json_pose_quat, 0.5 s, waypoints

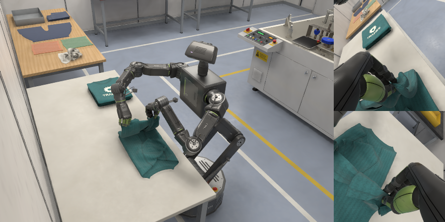R 535 -14 176, 1 -12 -99, 0 99 -12, 0, tips 15 36 125, 21 51 126, 1 50 126, -12 47 122, -28 49 109. L 352 -8 177, 0 -11 -99, -1 99 -11, 0, tips 13 -38 124, 22 -52 126, 3 -52 126, -13 -47 122, -27 -49 109. Base. Camera 984 1327 1274, -39 -72 -58, -89 46 2
{"right": {"position": [0.535, -0.014, 0.176], "rotation": [0.003, -0.003, 0.998, -0.061], "gripper": 0.000, "thumb": [0.015, 0.036, 0.125], "index": [0.021, 0.051, 0.126], "middle": [0.001, 0.050, 0.126], "ring": [-0.012, 0.047, 0.122], "little": [-0.028, 0.049, 0.109]}, "left": {"position": [0.352, -0.008, 0.177], "rotation": [0.001, -0.003, 0.999, -0.054], "gripper": 0.000, "thumb": [0.013, -0.038, 0.124], "index": [0.022, -0.052, 0.126], "middle": [0.003, -0.052, 0.126], "ring": [-0.013, -0.047, 0.122], "little": [-0.027, -0.049, 0.109]}, "base": [0.000, 0.000, 0.000]}

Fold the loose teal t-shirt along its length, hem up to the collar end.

{"right": {"position": [0.534, -0.013, 0.176], "rotation": [0.003, -0.002, 0.998, -0.062], "thumb": [0.021, 0.079, 0.101], "index": [0.018, 0.026, 0.113], "middle": [0.005, 0.038, 0.119], "little": [-0.028, 0.050, 0.109]}, "left": {"position": [0.352, -0.007, 0.178], "thumb": [0.021, -0.079, 0.100], "index": [0.019, -0.028, 0.114], "middle": [0.005, -0.040, 0.120], "ring": [-0.013, -0.046, 0.122]}, "base": [-0.001, 0.112, 0.000]}
